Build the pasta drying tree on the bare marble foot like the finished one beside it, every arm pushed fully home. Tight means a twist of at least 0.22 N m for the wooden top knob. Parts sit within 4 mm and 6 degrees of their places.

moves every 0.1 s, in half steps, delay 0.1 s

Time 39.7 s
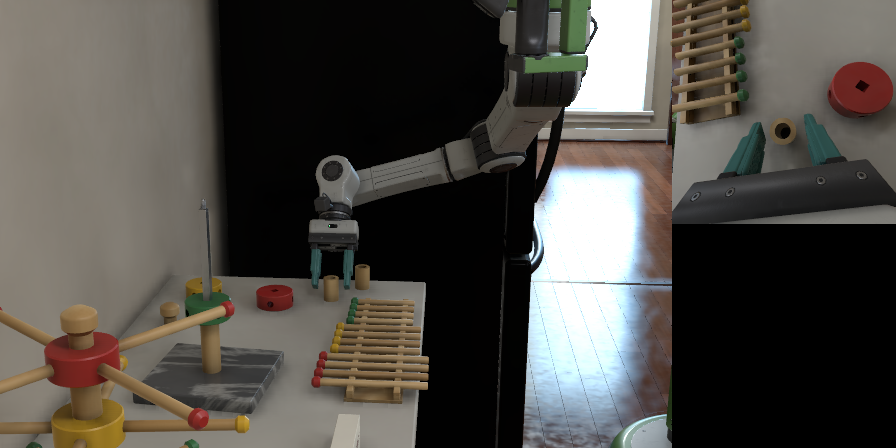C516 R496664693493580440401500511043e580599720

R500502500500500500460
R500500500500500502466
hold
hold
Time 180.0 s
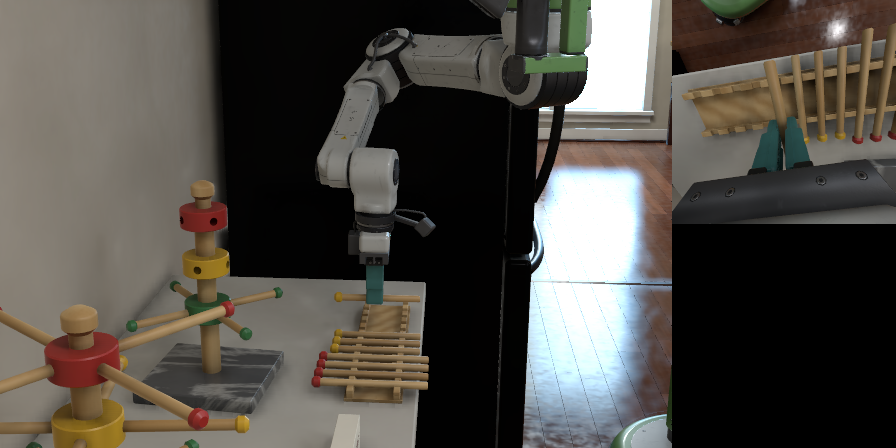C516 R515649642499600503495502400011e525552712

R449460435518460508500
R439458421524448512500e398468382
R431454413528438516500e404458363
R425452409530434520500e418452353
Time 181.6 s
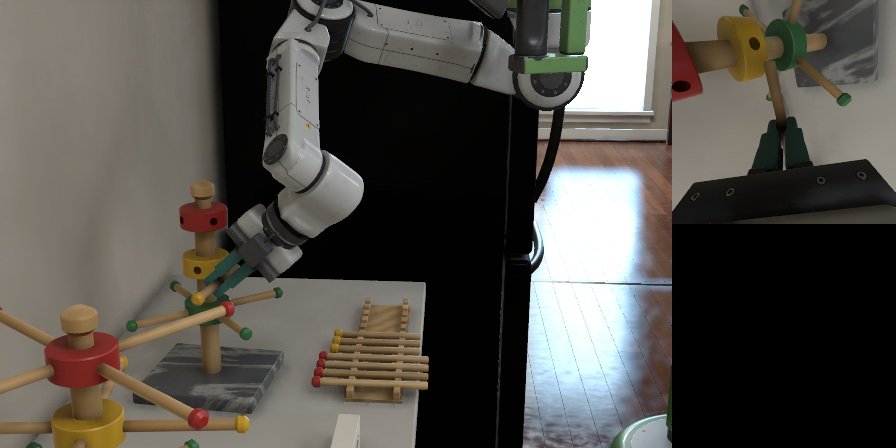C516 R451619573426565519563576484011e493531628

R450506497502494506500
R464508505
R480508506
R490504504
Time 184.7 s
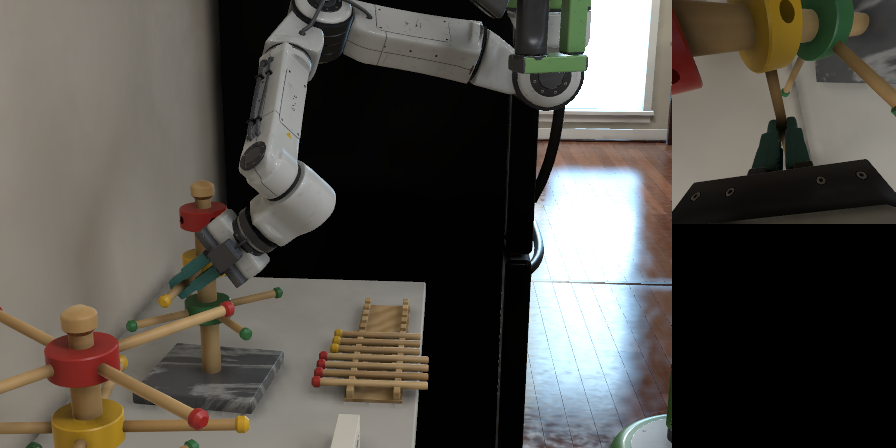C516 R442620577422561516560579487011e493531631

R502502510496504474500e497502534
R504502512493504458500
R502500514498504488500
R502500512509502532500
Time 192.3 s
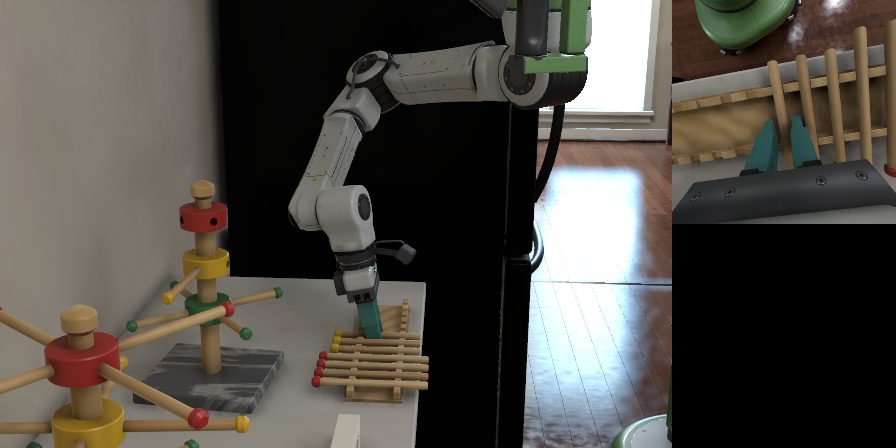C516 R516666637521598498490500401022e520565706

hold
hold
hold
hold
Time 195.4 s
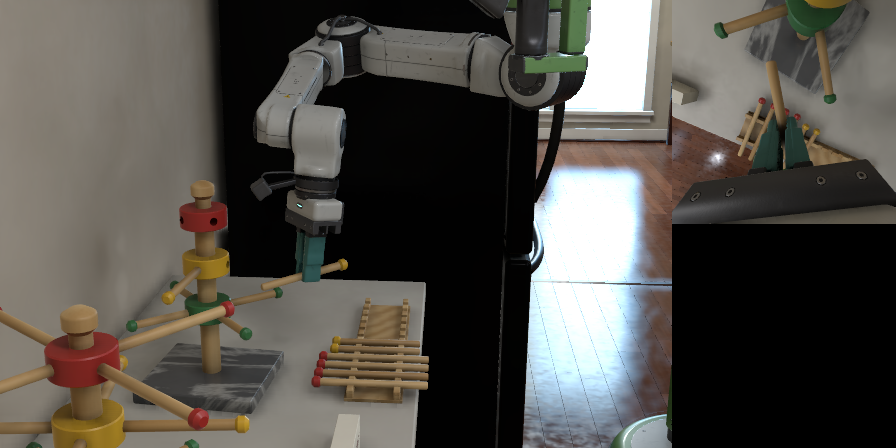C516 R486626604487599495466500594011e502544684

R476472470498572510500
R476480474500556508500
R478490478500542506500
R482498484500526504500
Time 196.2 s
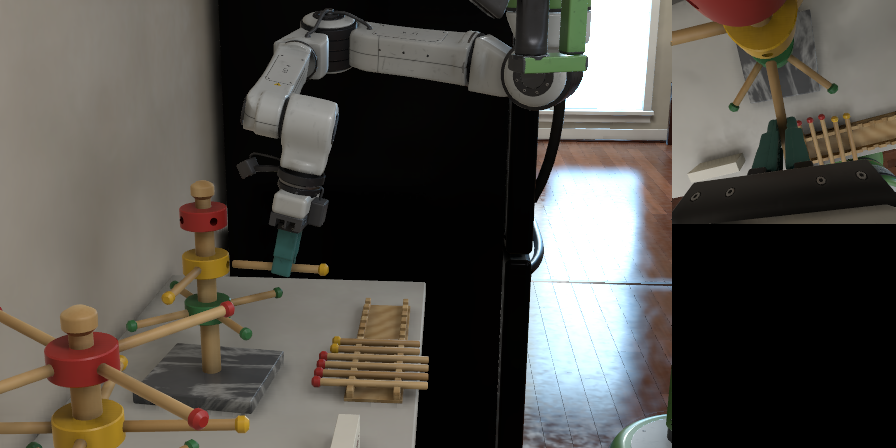C516 R479621596479598504521500598011e497542673

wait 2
R498500500
R494500500
R490500500
R488500502
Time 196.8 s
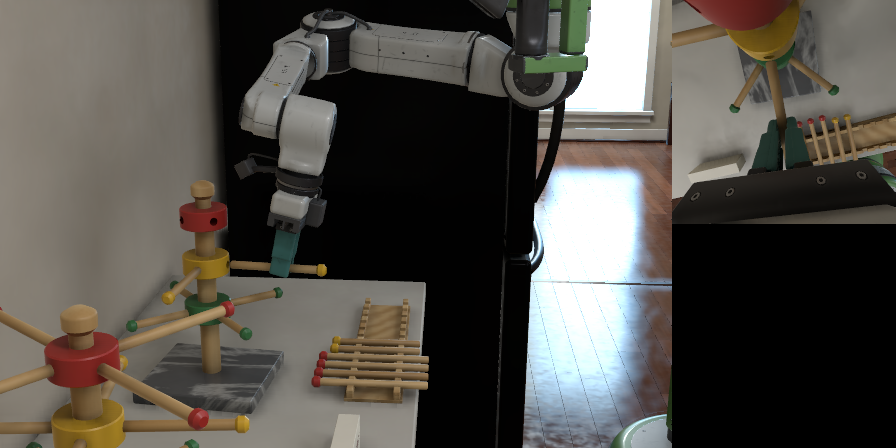C516 R477621596479598504521500598011e497542673

R490500502
R492498504504500500500
R494498504524500496500
R492498506546502491500
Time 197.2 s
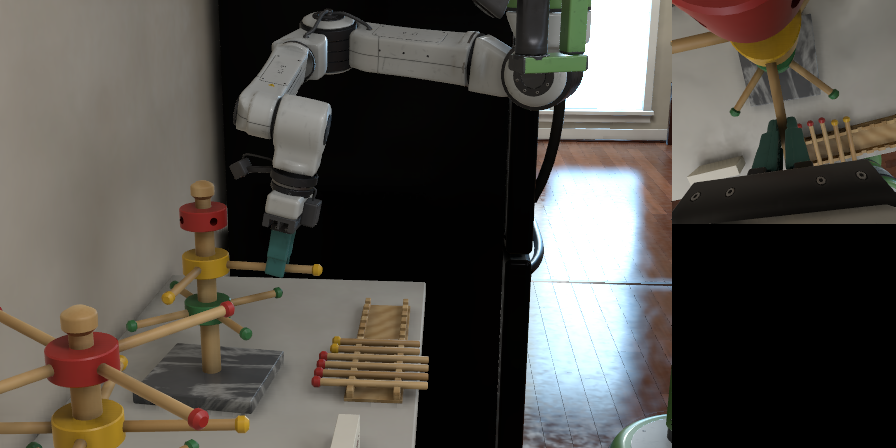C516 R476621596480598507521497598011e497542672

R490498506558502491500
R490498508552500493500
R490498504512498502500
R488500502470498508500
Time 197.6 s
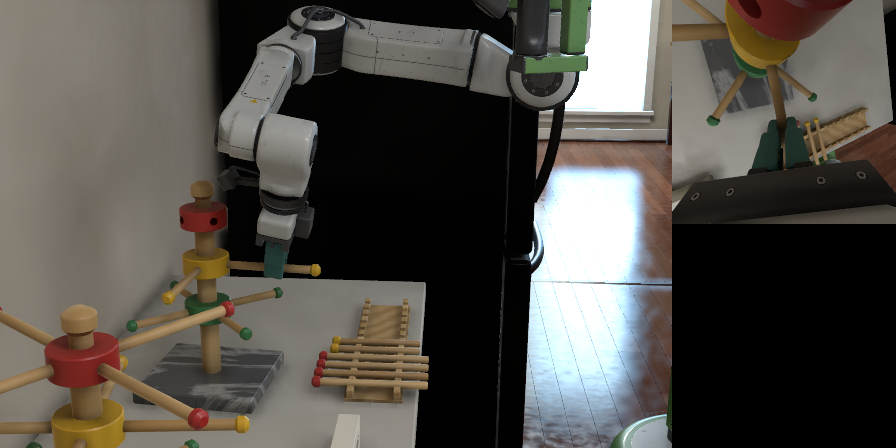C516 R476621597487592538520465591011e492539652

R488500502446500513500
R488500502446502515500
R490498502464502511500
hold
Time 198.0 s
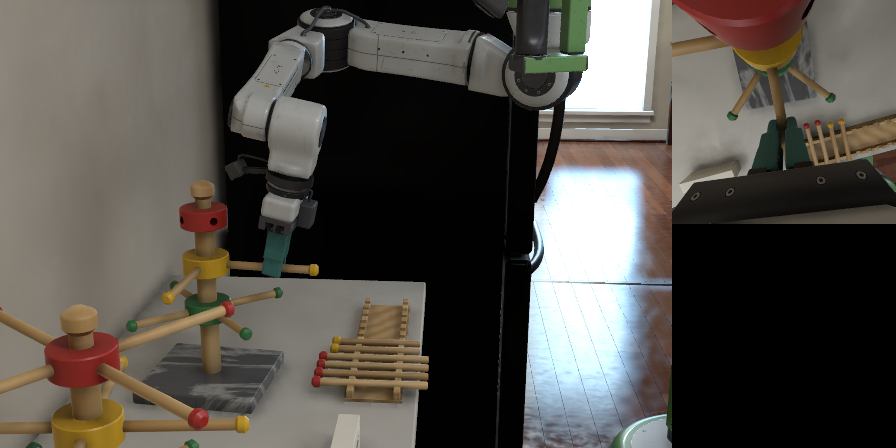C516 R475622597480598507521497598011e496541669

hold
R492500504524500498500
R490500506548500491500
R488498506560502491500
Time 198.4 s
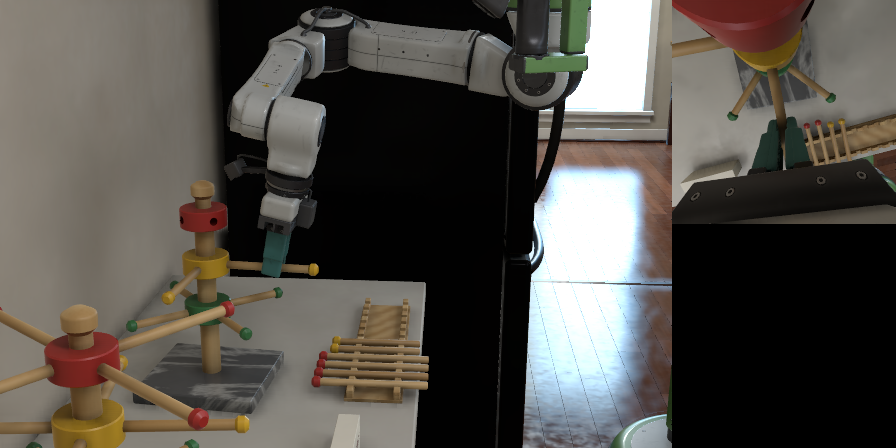C516 R475622597482597515521489597011e496541669

R490498508552500491500
R490498506512498500500
R488500504468498511500
R488500502446500515500
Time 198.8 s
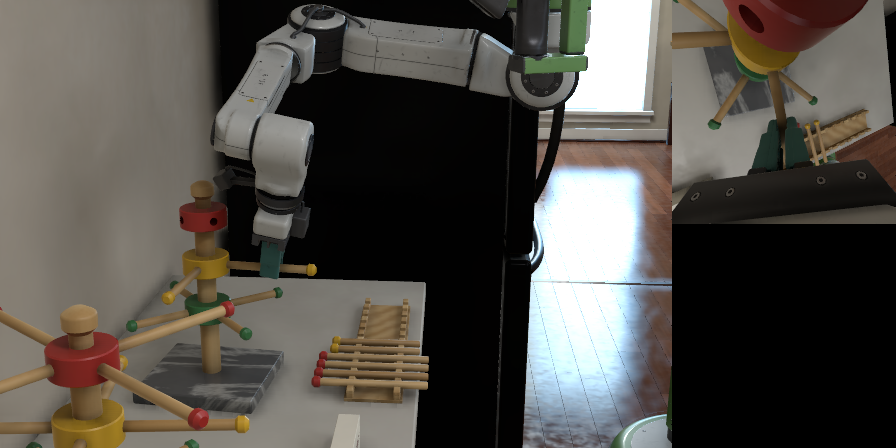C516 R474621597486593534520469593011e492539652

R488500500442502515500
R488500500442502513500
R490498500448502511500
R490498502488502504500
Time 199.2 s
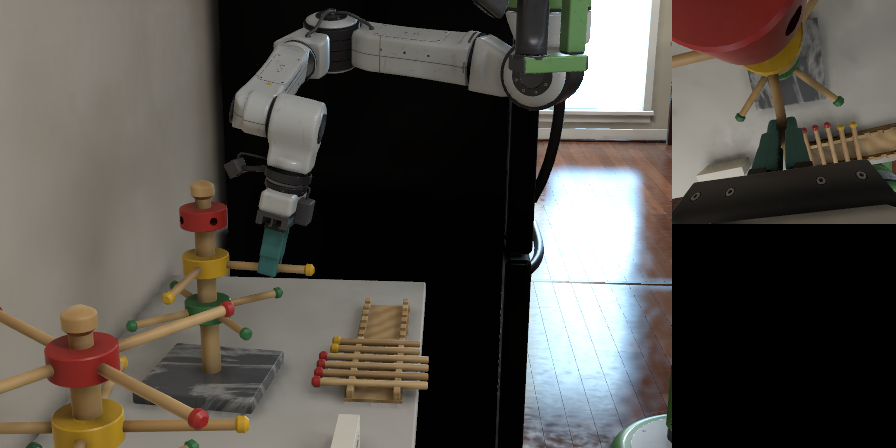C516 R473622597477597494520510597011e498542676

R490500506532502496500
R490500506556502491500
R490498506560500489500
R490498508560500489500
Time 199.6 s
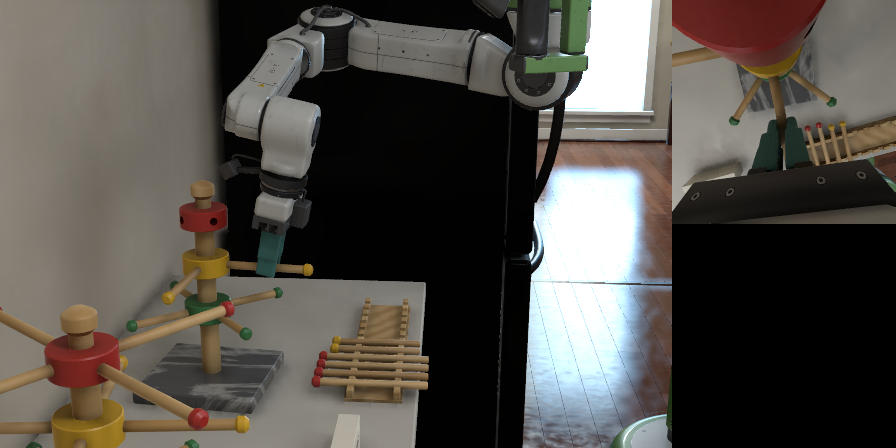C516 R473621597483596521521483596011e494539663

R490498508552500493500
R490498506512498502500
R490500502468498509500
R488500502446500513500e524512620
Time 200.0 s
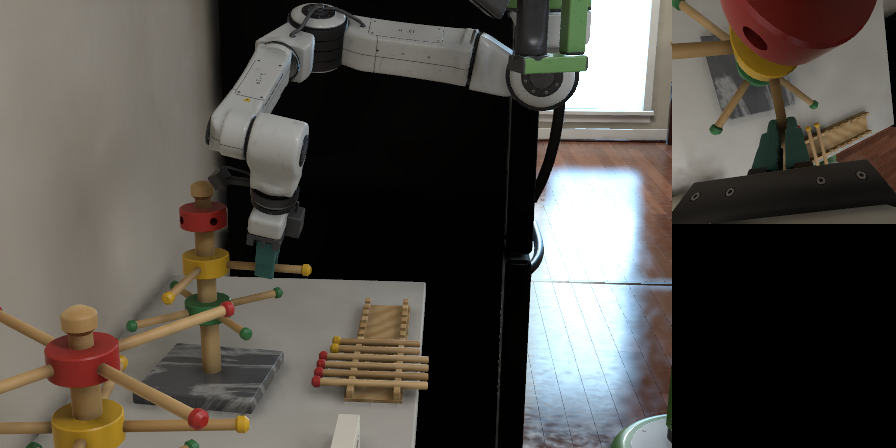C516 R472621598485594530520474594011e493538657

R488500500442502515500e532528627
R490500500442502515500e540534623
R490498500450502513500e540538601
R490498502488502504500e510510526
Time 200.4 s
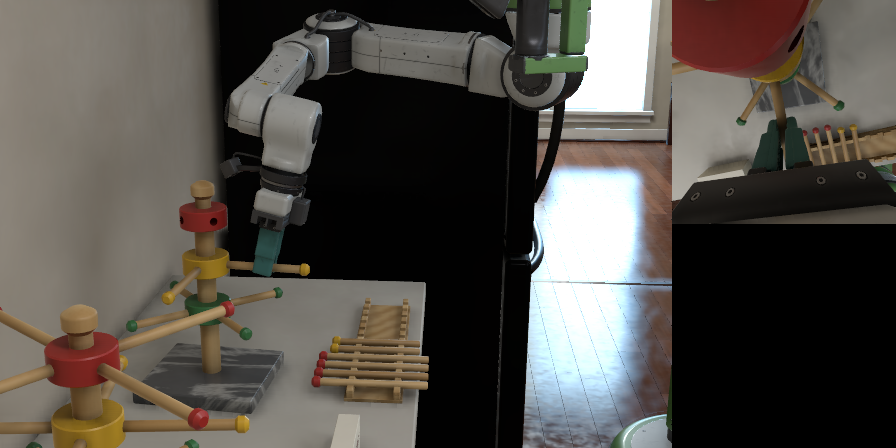C516 R471622597476597491520514597011e500545681

R490498506532502496500
R490500506554502491500
R490498506558500489500
R490498508560498489500
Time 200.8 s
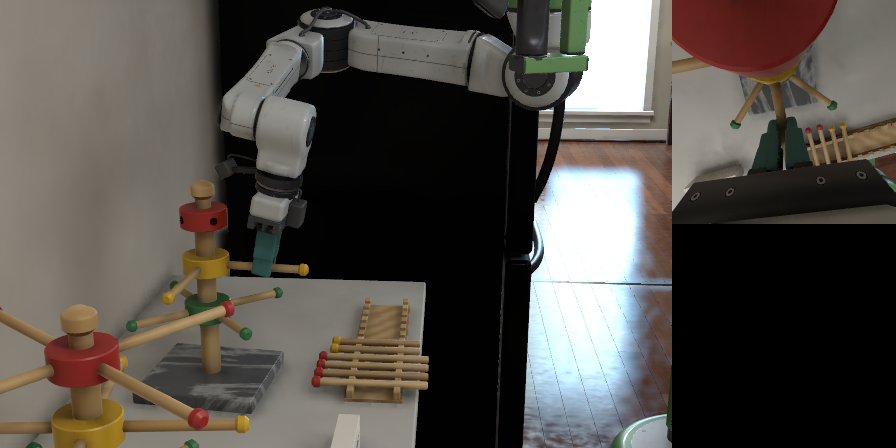C516 R471622597482597515522489597011e496541670

R488498508552498493500
R488498506512498502500
R486500504470498510500
R486500502446500515500
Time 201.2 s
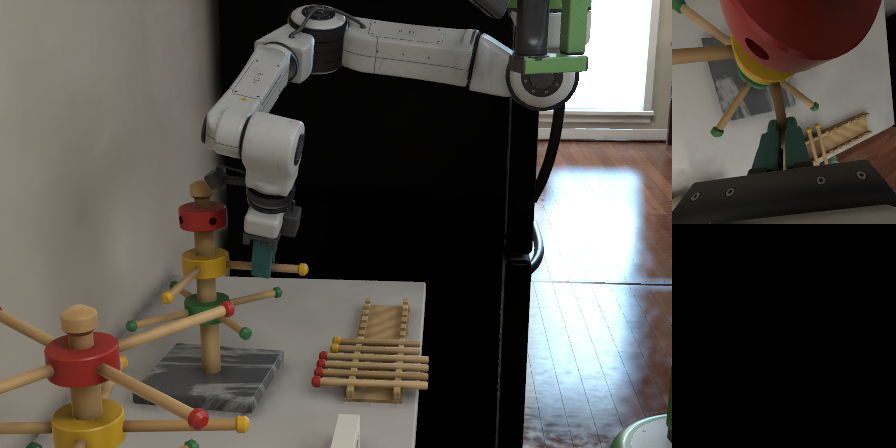C516 R471621598486593534520469593011e492539652

R490500500446502513500
R500500498466500507500
R508500496486500502500
R508500496
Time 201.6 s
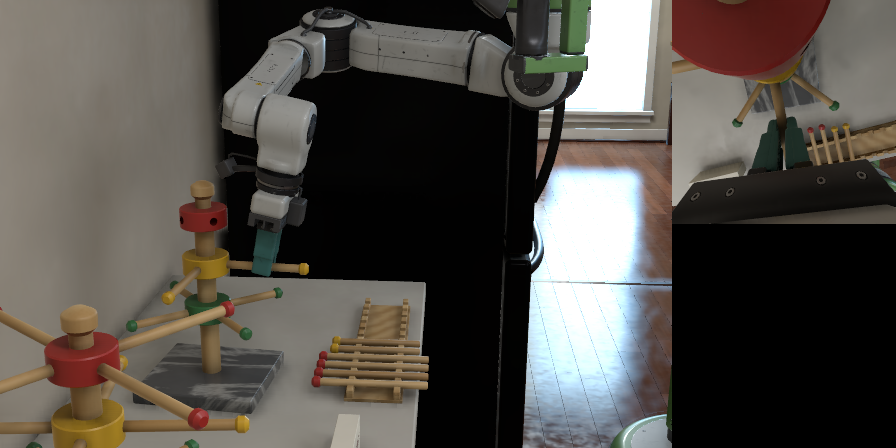C516 R471621597480598505521499598011e497541672

hold
hold
hold
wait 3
R504500500
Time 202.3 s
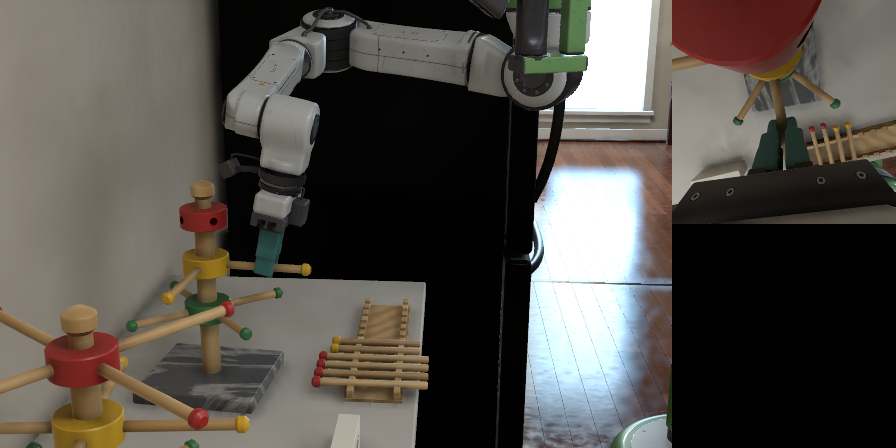C516 R472622597480598504521500598011e497542673

R506500498
hold
hold
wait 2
R504498500
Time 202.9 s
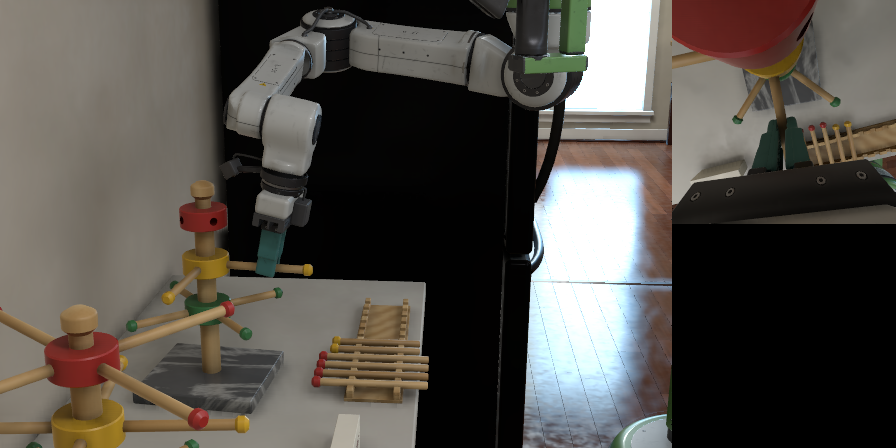C516 R473622597480598505521500598011e497541673

R508498498
R514498498
R518500498
R520500498
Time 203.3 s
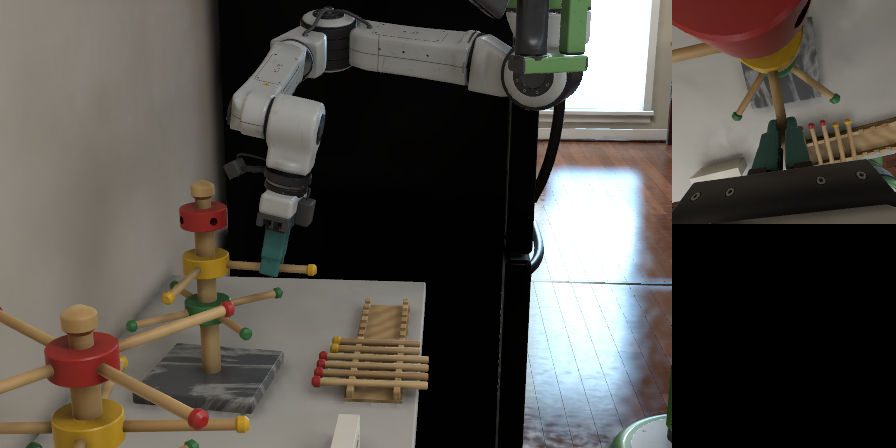C516 R475621596480598504521500598011e497541673

R518498498500500502500
R514498498
R510498498
hold
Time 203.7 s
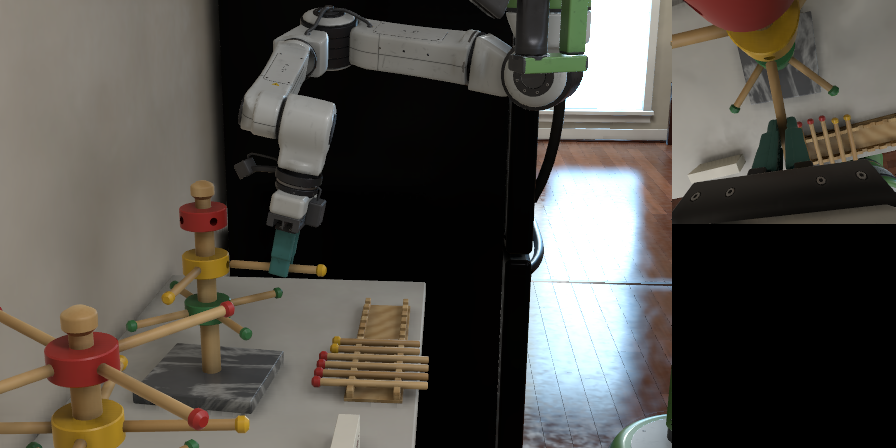C516 R478621596479598504521500598011e497541672

hold
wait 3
R498500500
R494500500
R490500502
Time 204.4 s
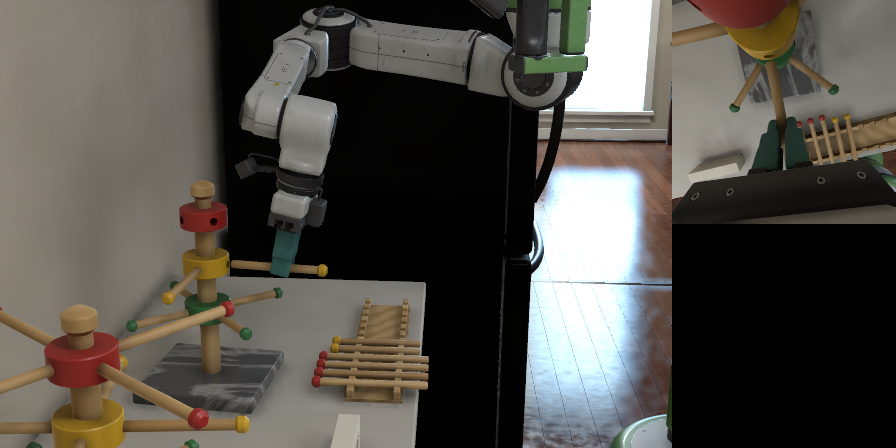C516 R478621596479598504521500598011e497541672

R490500502
R490500504
R492498502504500500500
R494498504524502496500
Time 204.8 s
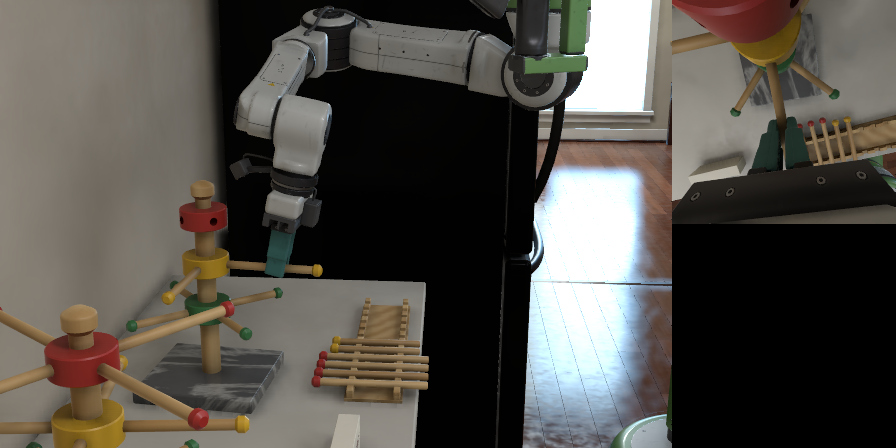C516 R476622596480598504521500598011e497541672

R492498506546502493500
R490498506558500491500
R490498506552498493500
R490498504512498502500
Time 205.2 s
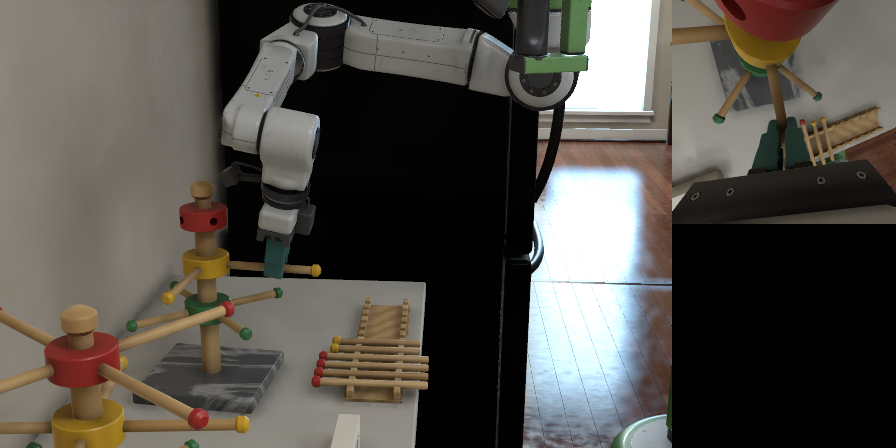C516 R476621597487591539520464591011e492538651

R488498502468498510500
R488498502446500513500
R488498500446502513500
R490498500466502511500
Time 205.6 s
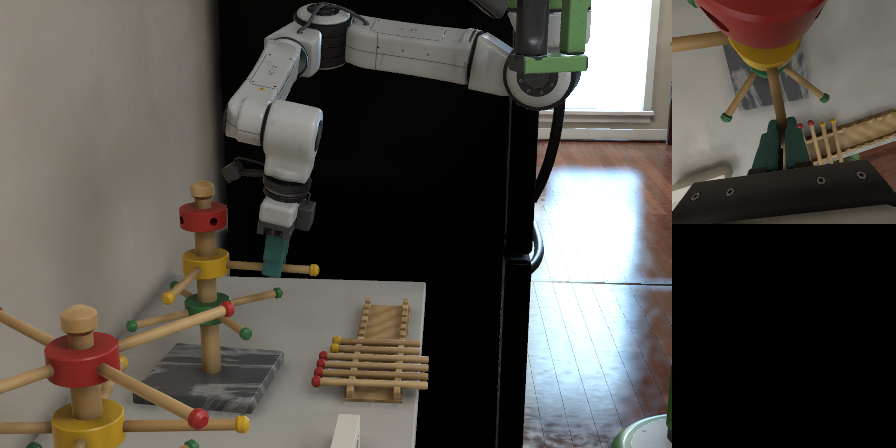C516 R475622597481598510521494598011e496540669

R492498502
R494498502498502504500
hold
hold
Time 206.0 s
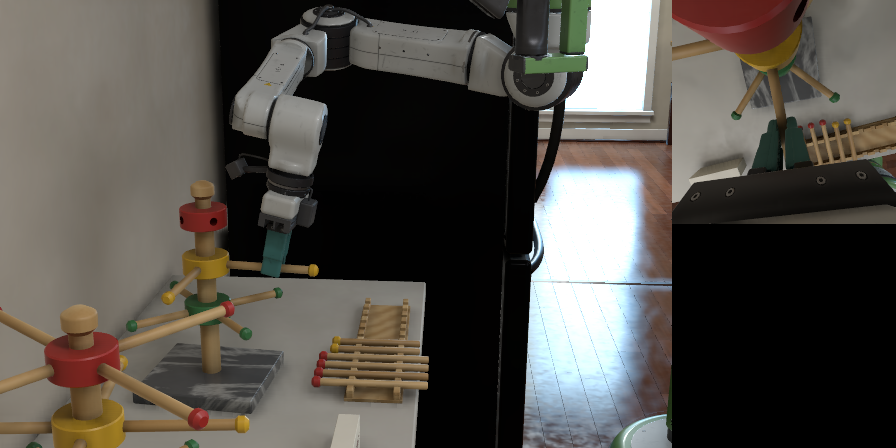C516 R475622597480598504521500598011e497541672

R492498504524502498500
R490498508548502493500
R488498508560500491500
R490496508552498491500
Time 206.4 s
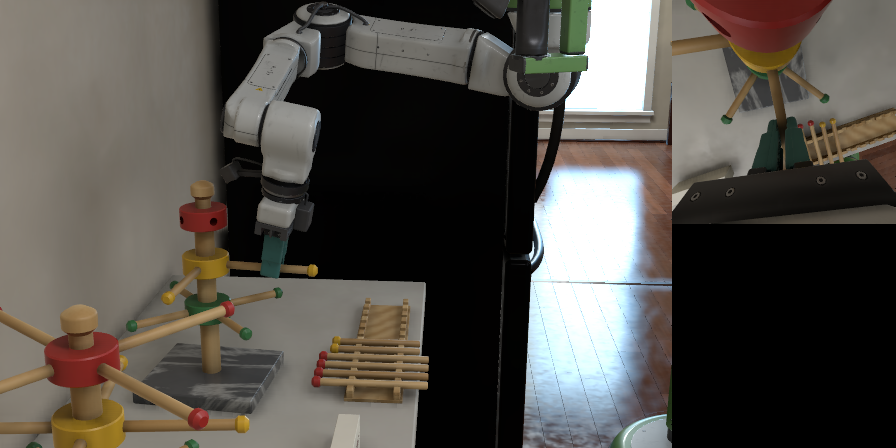C516 R474622597485594531521473594011e493538656

R490498504512500500500
R488500502470500510500
R488500502446500515500
R488500500442502515500
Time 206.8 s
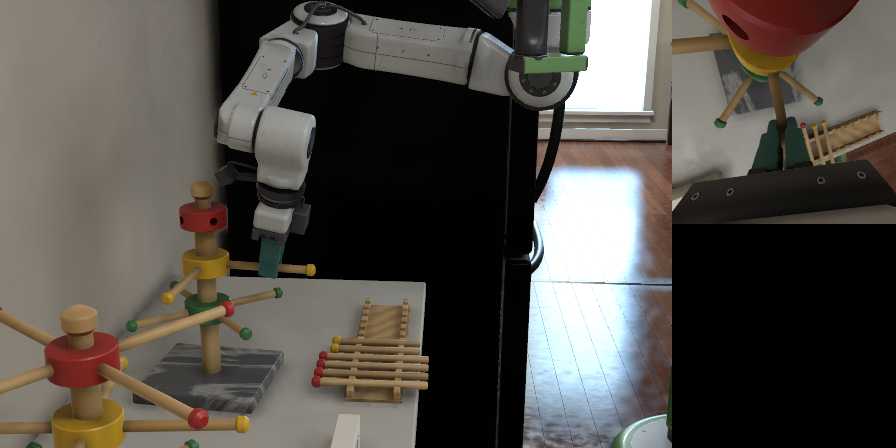C516 R473622597483597520520484597011e494538663

R490498500442502515500
R490498500450502513500
R490498504488502504500
R490498506532502496500
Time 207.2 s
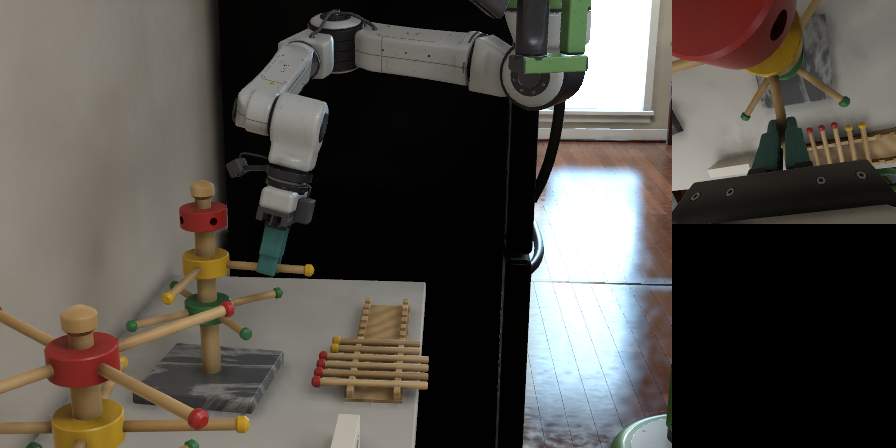C516 R473622597477597491521514597011e500543680

R490498506556502491500
R492498506560500491500
R492498508560498491500
R492496506552500491500
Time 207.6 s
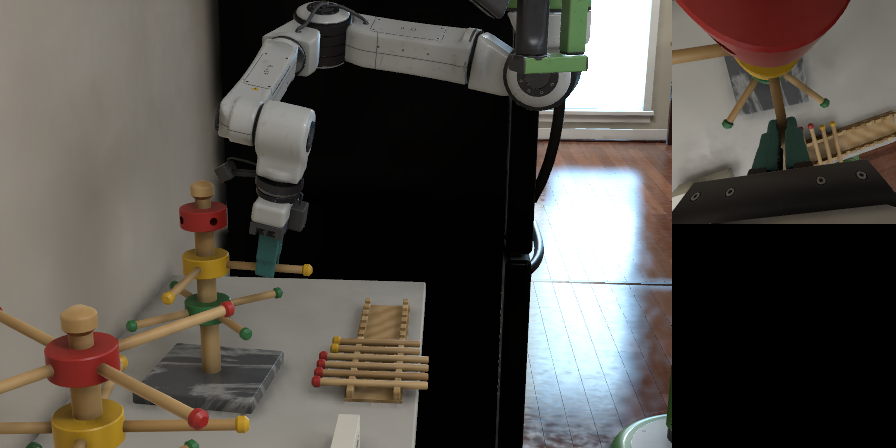C516 R472622598484595526521478595011e494538662

R490498504512500500500
R490500502468500511500
R488500502446498515500e522514616
R488498502442500515500e532522627
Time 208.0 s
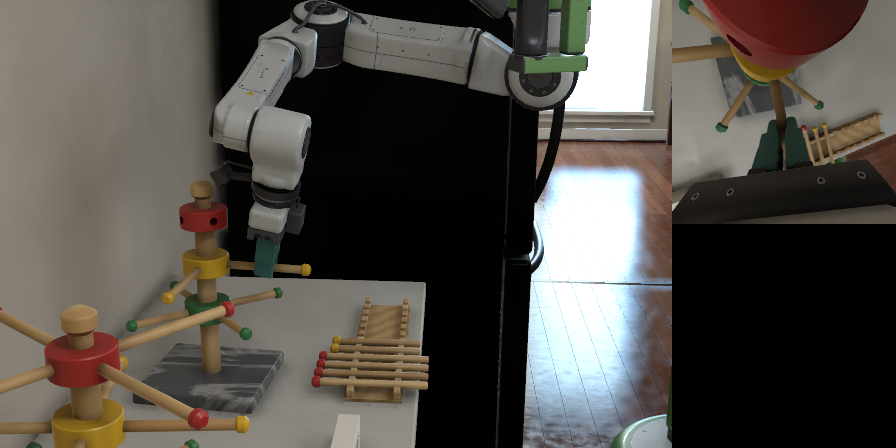C516 R472622598483596520520484597011e494538663

R490498500442502515500e540532625
R490498500450502513500e540536603
R490498502488502504500
R490498504532502496500
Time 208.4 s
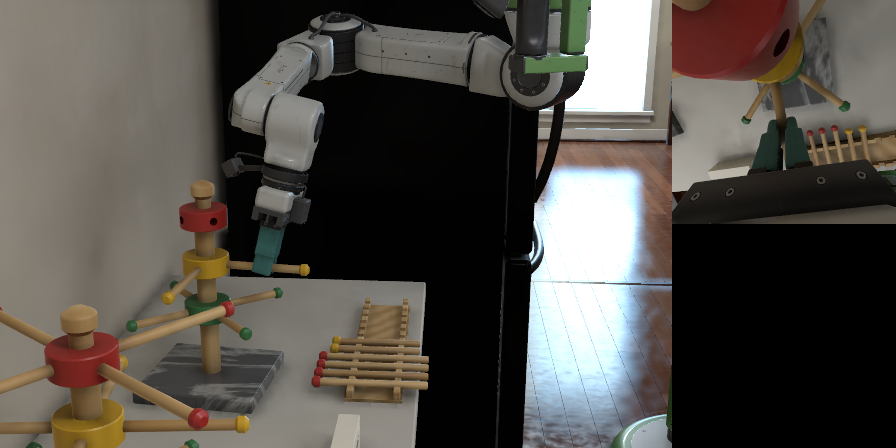C516 R471622597476597489520516597011e500544681

R490498506556502491500
R492498506560500491500
R490498508560498491500
R488496508552498493500
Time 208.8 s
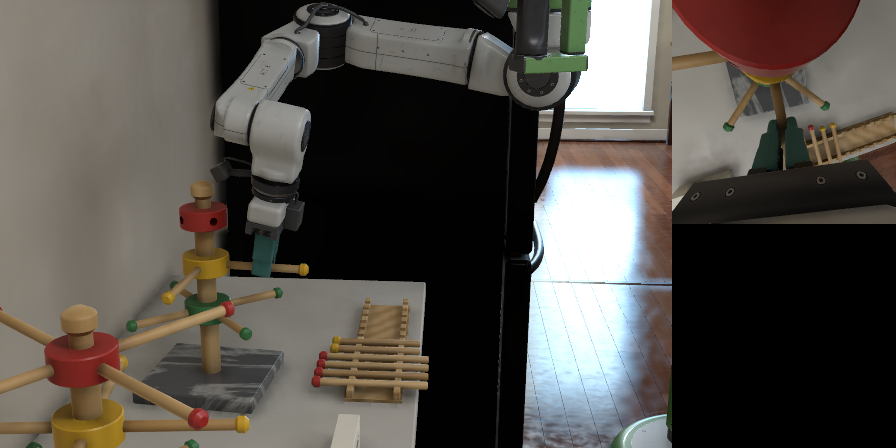C516 R471622598485595526521478595011e494539663

R488498506512500502500
R488500502468500511500
R488500502446498515500
R490500500446500515500
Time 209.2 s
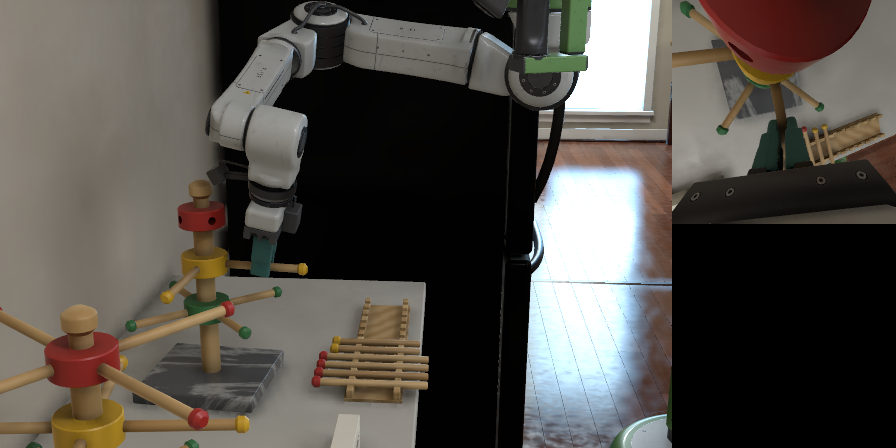C516 R471621598483597519521484597011e494538663

R500500498466500509500
R508500496486500500500
R508500496
hold
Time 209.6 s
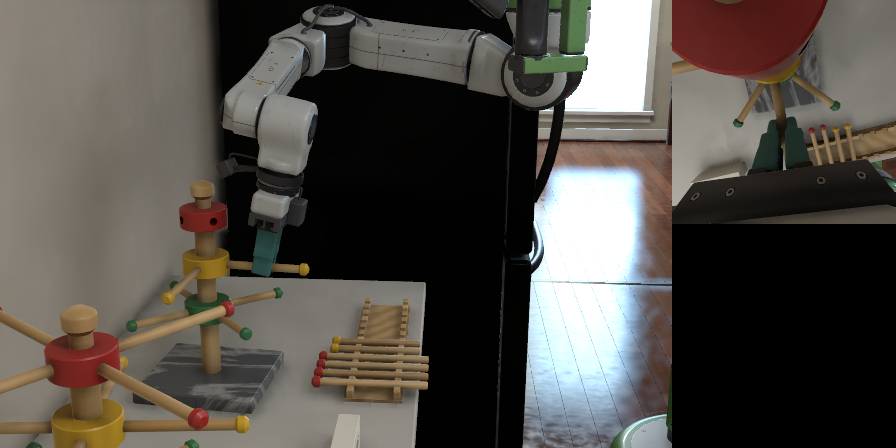C516 R472622597480598504521500598011e497540672

hold
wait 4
R502500498
hold
hold
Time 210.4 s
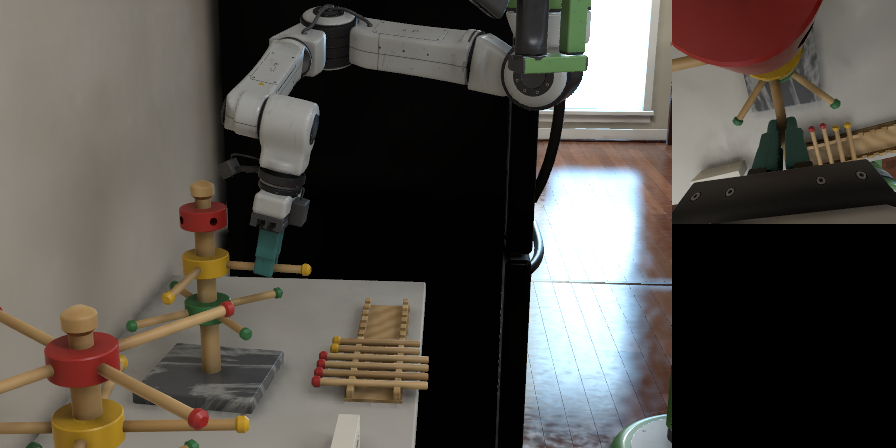C516 R472622597480598505521500598011e497540672

R504500498
R506500498
R506500498
hold
R504500498
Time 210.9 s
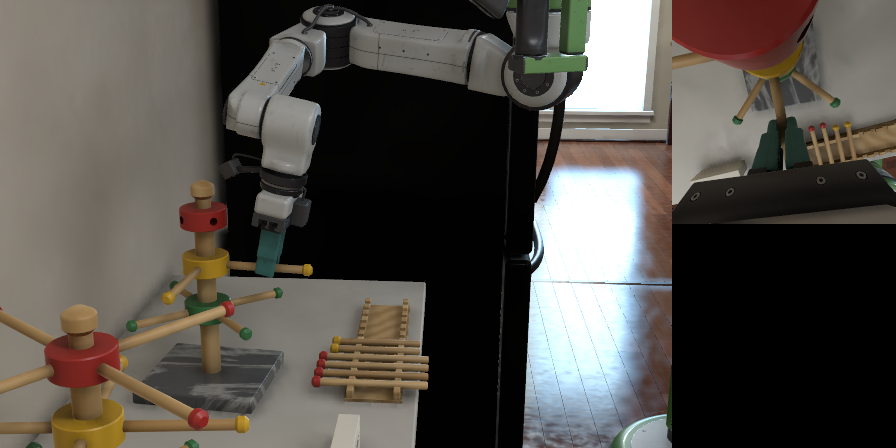C516 R473622597480598505521500598011e497540672

hold
hold
hold
R504500498
R508500498
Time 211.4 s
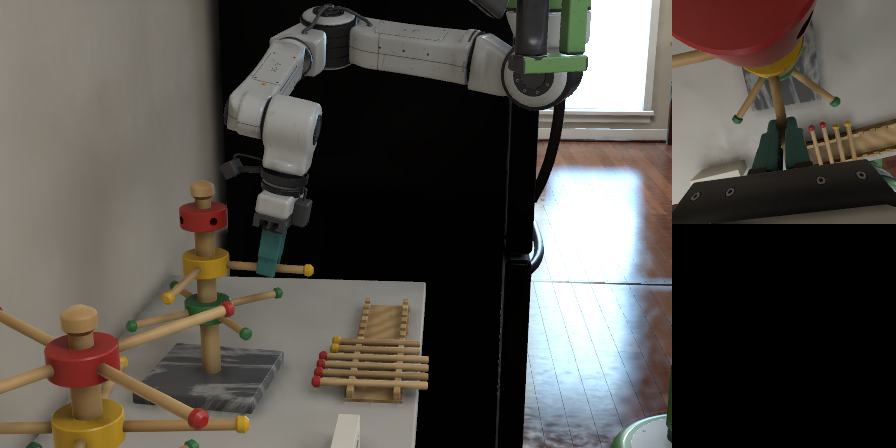C516 R473622597480598505521500598011e497540672

R514498498
R520498496
R520500496500500500500
R520500498500500502500
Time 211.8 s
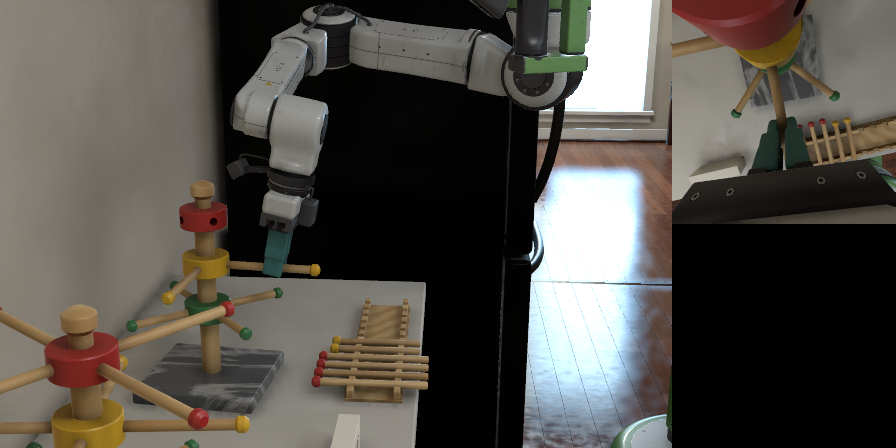C516 R476622596480598504521500598011e497540672

R516498498
R510498500
hold
hold
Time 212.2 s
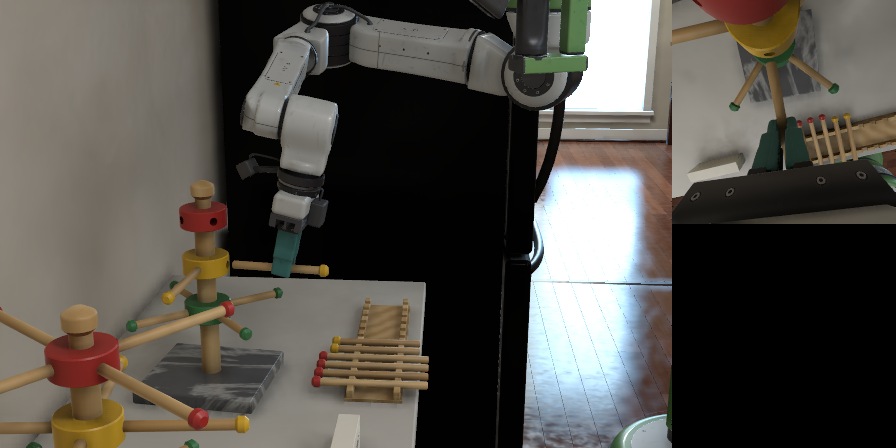C516 R479621596479598504521500598011e497539672

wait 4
R498500500
R494500500
R490500500
R488498502
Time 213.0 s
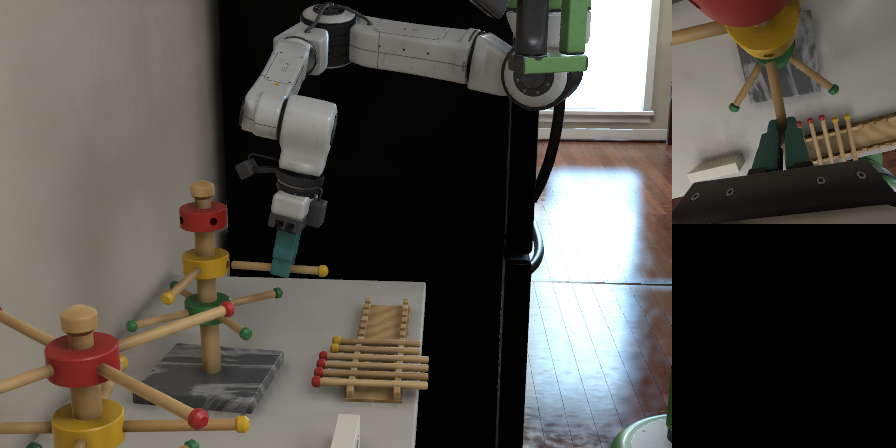C516 R478622596480598504521500598011e497540672

R490498504
R492498504504502500500
R494500504524502496500
R492500504546500493500
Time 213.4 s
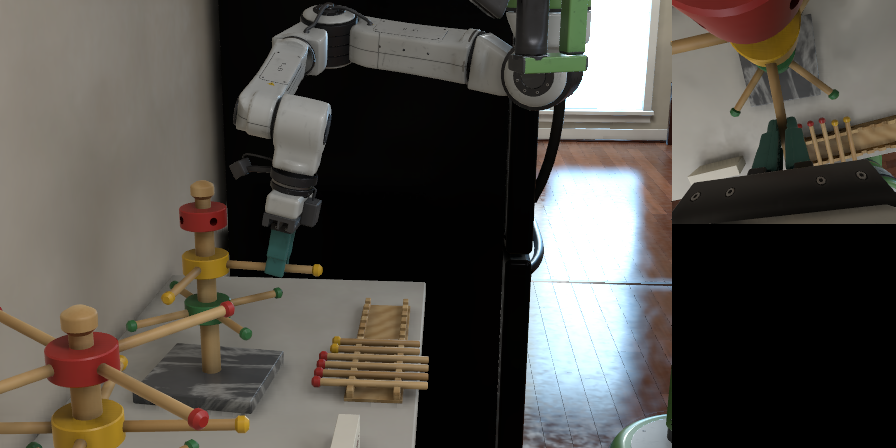C516 R476622596480598507521497598011e496539668

R492498506558500491500
R492496506550500491500
R490498504512498500500
R490500502470498508500
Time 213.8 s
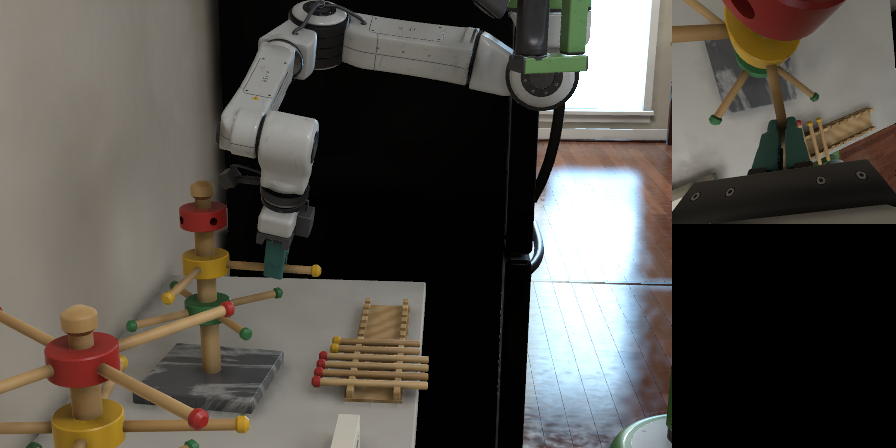C516 R476621597487591539520464591011e492537651

R488500500446500515500
R488500500444502515500
R490498500464502511500
hold
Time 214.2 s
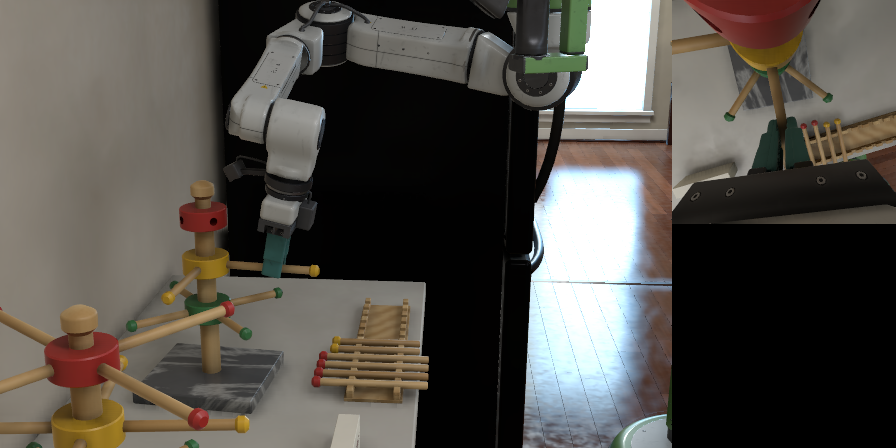C516 R475622597480598510521494598011e496538668

hold
R494498502500500502500
hold
hold
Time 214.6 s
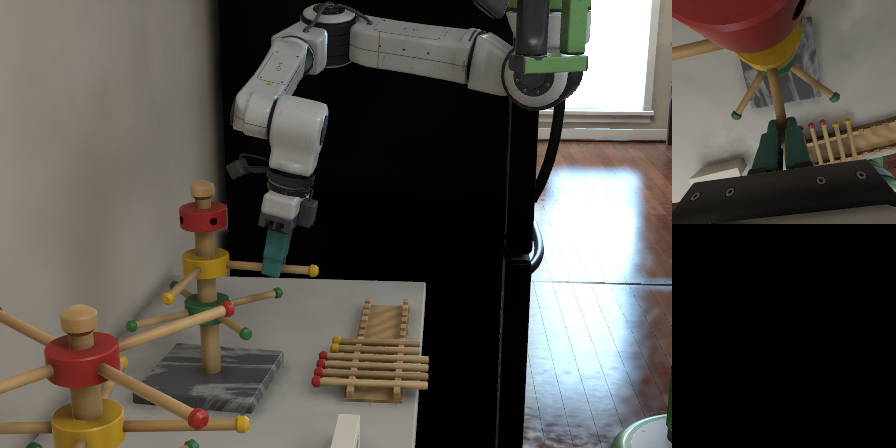C516 R475622597480598505521500598011e497539672

R492498504524500498500
R490498506548500493500
R490498506560502491500
R490498506552500491500
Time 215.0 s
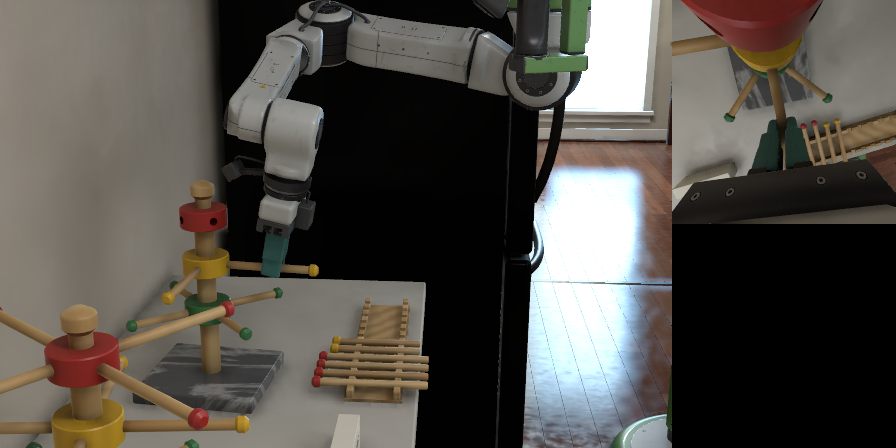C516 R475622597484595526521478595011e493537656

R490498504512498500500
R490500502468498511500
R488500502446500515500
R488500500442502515500
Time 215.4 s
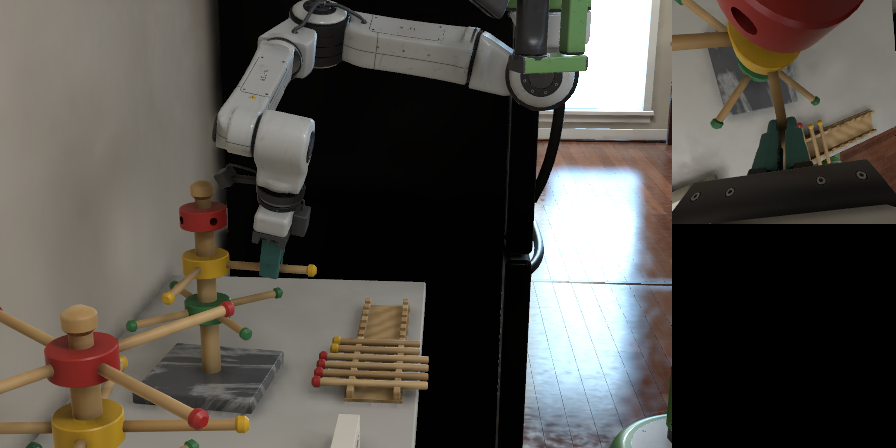C516 R474622597483595525520479596011e494537663

R490498500442502513500
R490498500448500513500
R490498502488502504500
R490500504532502496500
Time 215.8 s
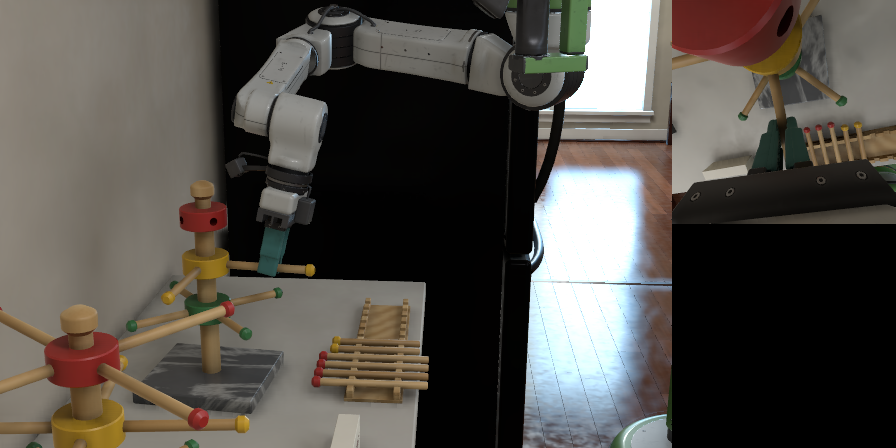C516 R473622597476596489520516597011e500542680

R490500504556502491500
R490498506560500489500
R490498508558500489500
R492498506550500493500
